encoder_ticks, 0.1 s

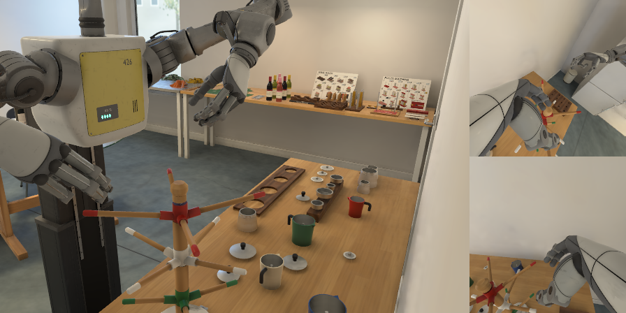R joints -20 80 30 110 -70 57 -156, 464 -404 492, 5 64 -77, 100 -9 -1, 58, tips 13 14 134, 26 88 136, 7 88 135, -11 43 71. L joints 107 54 -83 123 120 -37 66, 453 -85 547, -64 -39 -66, -72 61 34, 57, tips 13 -14 134, 25 -87 135, 7 -87 135, -11 -44 72. Torso joints 903. Base. Camera 905 -744 727, -45 83 -34, 87 48 2
1824,2960,2389,3305,1247,2691,277,58,13,14,134,26,88,136,7,88,135,-11,43,71,3261,2660,1101,3447,3417,1631,2794,57,13,-14,134,25,-87,135,7,-87,135,-11,-44,72,903,0,0,2048

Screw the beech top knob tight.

1823,2958,2390,3306,1246,2691,278,58,12,14,134,26,88,136,7,88,135,-11,43,71,3392,2553,951,3460,3193,1709,3061,57,13,-14,134,25,-87,135,7,-87,135,-11,-44,72,904,0,0,2048
